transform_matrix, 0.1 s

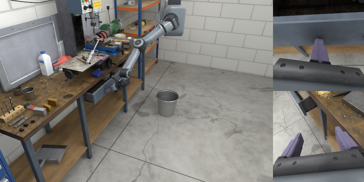R 281 -269 836, 58 55 -60, 69 -73 -1, 85. L 595 522 697, 78 -28 -56, -46 -86 -21, 0. Base. Camera 313 2074 1639, 1 -86 -52, -100 -2 0
right matrix: 0.440 0.687 0.578 0.281 0.409 -0.726 0.553 -0.269 0.800 -0.007 -0.600 0.836; gripper: 0.085
left matrix: 0.426 -0.464 0.777 0.595 -0.427 -0.860 -0.280 0.522 0.798 -0.213 -0.564 0.697; gripper: 0.000
base: 0.000 0.000 0.000

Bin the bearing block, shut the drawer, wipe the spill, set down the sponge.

right matrix: 0.420 0.700 0.578 0.323 0.410 -0.714 0.567 -0.285 0.810 -0.001 -0.587 0.870; gripper: 0.088
left matrix: 0.420 -0.466 0.779 0.625 -0.428 -0.858 -0.283 0.509 0.800 -0.215 -0.560 0.698
